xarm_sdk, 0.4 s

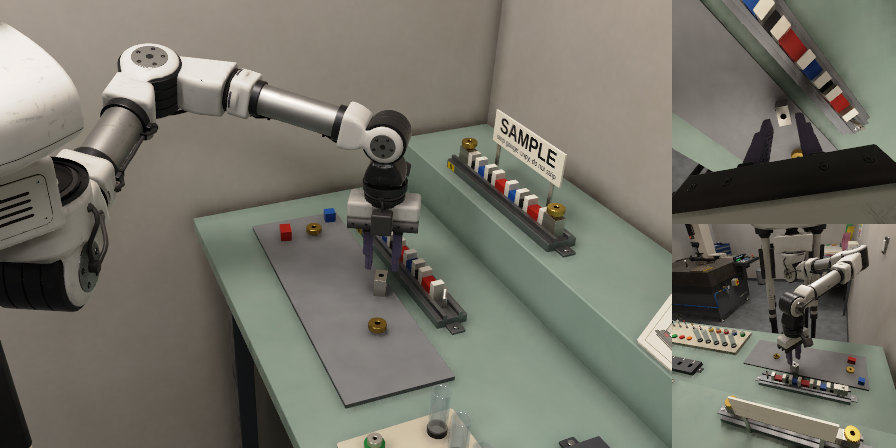R 745 -64 68, 1 0 -100, 63 -78 1, 32. Base. Camera 5 -752 751, 58 63 -52, 74 -67 1
arm.set_servo_cartesian([745.1, -63.8, 68.2, 179.5, -0.4, 38.8])
arm.set_gripper_position(248)
base.move(0.0, 0.0, 0.0)

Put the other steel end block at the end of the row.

arm.set_servo_cartesian([744.7, -62.7, 63.2, 179.6, -0.3, 39.0])
base.move(0.2, 0.1, 0.0)
